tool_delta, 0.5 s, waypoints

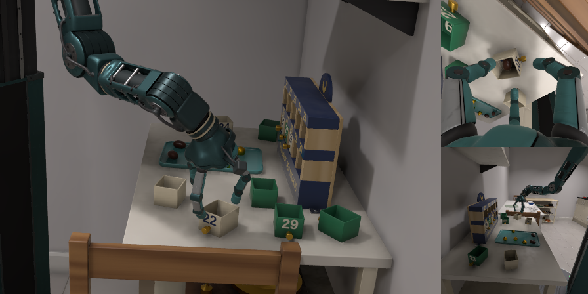R 19 504 1059, 8 98 18, -99 9 -9, 75, tips 0 -46 152, 39 23 152, -40 23 153. Base. Camera 583, 2 35 94, 100 -7 0

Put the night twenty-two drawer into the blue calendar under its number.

R506504498506498521499t500500500i500500500m500500500 B500500500
